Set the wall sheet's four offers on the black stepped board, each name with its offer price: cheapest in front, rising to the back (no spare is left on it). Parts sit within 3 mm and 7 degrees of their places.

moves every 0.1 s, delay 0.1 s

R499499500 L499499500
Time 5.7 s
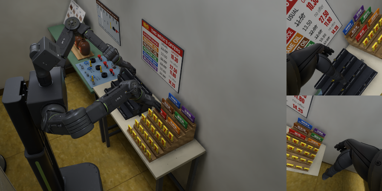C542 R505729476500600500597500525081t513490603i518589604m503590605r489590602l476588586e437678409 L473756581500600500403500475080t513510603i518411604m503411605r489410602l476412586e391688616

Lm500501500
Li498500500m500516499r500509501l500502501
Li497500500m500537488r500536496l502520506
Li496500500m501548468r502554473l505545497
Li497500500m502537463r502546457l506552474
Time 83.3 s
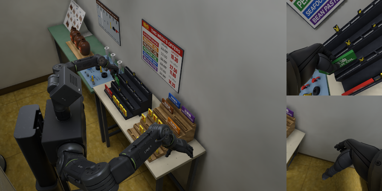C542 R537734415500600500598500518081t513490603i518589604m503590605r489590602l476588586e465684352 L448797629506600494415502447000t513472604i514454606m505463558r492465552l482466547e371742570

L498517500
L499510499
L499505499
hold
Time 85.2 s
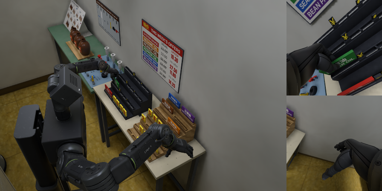C542 R537734415500600500598500518081t513490603i518589604m503590605r489590602l476588586e465684352 L448803629506600495416502447000t513472604i514454606m505463558r492465552l482466547e372743570

L499500499500497502500
L499502499
L499504499
L500504499
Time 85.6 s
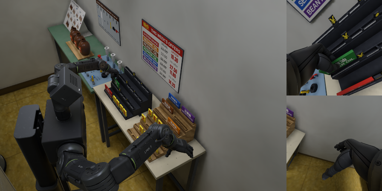C542 R537734415500600500598500518081t513490603i518589604m503590605r489590602l476588586e465684352 L448804629503600495417500444000t513472604i514454606m505463558r492465552l482466547e373742570

L500504499
L500504498
L500504498499500499500
L499504499498500498500
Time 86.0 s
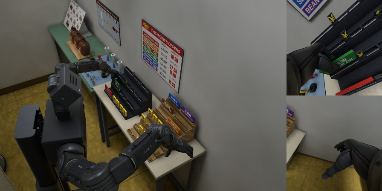C542 R537734415500600500598500518081t513490603i518589604m503590605r489590602l476588586e465684352 L448806629503600495417500444000t513472604i514454606m505463558r492465552l482466547e374742571

L498504500497500498500
L498504501497500498500
L498504501497500498500
L498504501
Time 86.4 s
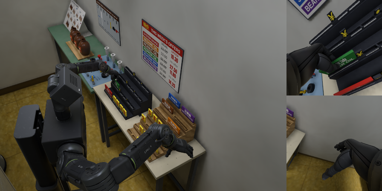C542 R537734415500600500598500518081t513490603i518589604m503590605r489590602l476588586e465684352 L448807629505600492417500444000t513472604i514454606m505463558r492465552l482466547e374742571

L498503501498500499500
hold
hold
hold
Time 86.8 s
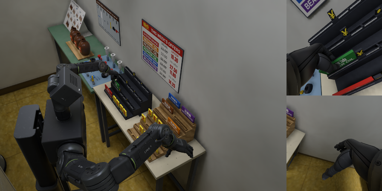C542 R537734415500600500598500518081t513490603i518589604m503590605r489590602l476588586e465684352 L447809629506599490417499444000t513472604i514454606m505463558r492465552l482466547e375743571

hold
Lt501497499i500503499
Lt500499500i500501500
L499498499t500501500i500499500
Lt500502500i500499500
Lt500502500i500498500
Lt500503500i500497500
Lt500505500i499493500m500500501r500500501
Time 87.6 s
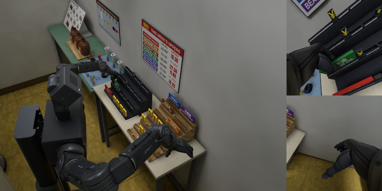C542 R537734415500600500598500518081t513490603i518589604m503590605r489590602l476588586e465684352 L447809630506599490417499444002t512473604i514453606m505463558r492465552l482466547e375743571

Li499492500m500500502r500500502l500500501
Lt500502500
Lm500500502r500500502l500500501
L499498499t500499500m500500502l500500501
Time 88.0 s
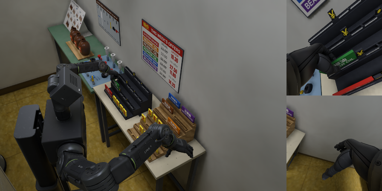C542 R537734415500600500598500518081t513490603i518589604m503590605r489590602l476588586e465684352 L447808630506599490417499444010t512478604i513446606m505463560r492466554l482466548e375743571

L499492499l500500501
L500484497501501500500r500501501
L503474492502501501500
L506468484
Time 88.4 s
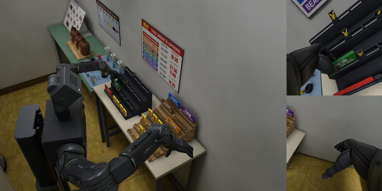C542 R537734415500600500598500518081t513490603i518589604m503590605r489590602l476588586e465684352 L447807629506599490417499444010t512477604i513444606m505463562r492466555l482466549e375743571

L513471469502501501500e486496494
L519477454e485497493
L525487442502501501500l500501501e489497495
L529495435e491496496
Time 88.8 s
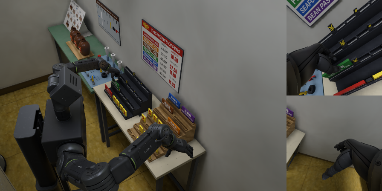C542 R537734415500600500598500518081t513490603i518589604m503590605r489590602l476588586e465684352 L451798622505600492417500445010t512477604i513444606m505463562r492467555l482466549e370741569

L531500431502501501500e497498499
L531502429l501500501e504500502
L531503428501502500500
L531504428501502500500
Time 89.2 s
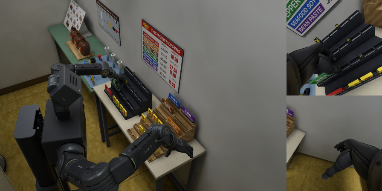C542 R537734415500600500598500518081t513490603i518589604m503590605r489590602l476588586e465684352 L460798601503600495416500445010t512477604i513444606m505463562r492467555l482467550e369740569

L531504428
L532504429501501501500
L531504429501501501500
L531504429501501501500
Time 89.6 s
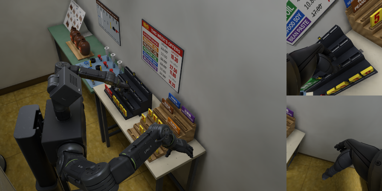C542 R537734414500600500598500518081t513490603i518589604m503590605r489590602l476588586e465684352 L470799579503600496415500447010t512477604i513444606m505463562r492467555l482467550e375739572

L531504429501501500500
L531504429501501500500
L531504429501501500500
L531504429501502501500
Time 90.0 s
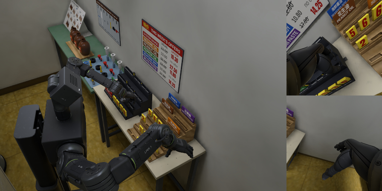C542 R537734415500600500598500518081t513490603i518589604m503590605r489590602l476588586e465684352 L480801557501600498415500447010t512477604i513444606m505463562r492467555l482467550e394734577

L530505430502502501500
L529506432
L524508441
L520511451e563502478
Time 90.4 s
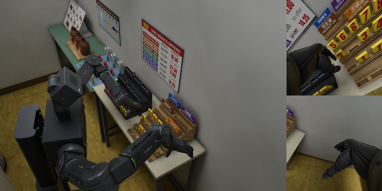C542 R537734414500600500598500518081t513490603i518589604m503590605r489590602l476588586e464684352 L490802535500600500414500449010t512477604i513444606m505463562r492467555l482467550e422731576

L513513466
L508513478
L504511488
L502508494
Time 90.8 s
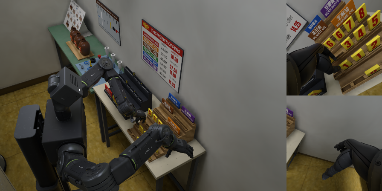C542 R537734414500600500598500518081t513490603i518589604m503590605r489590602l476588586e464684352 L496806522500600500414500449010t512477604i513444606m505463562r492467555l482467550e439732570

L500505498
hold
hold
hold
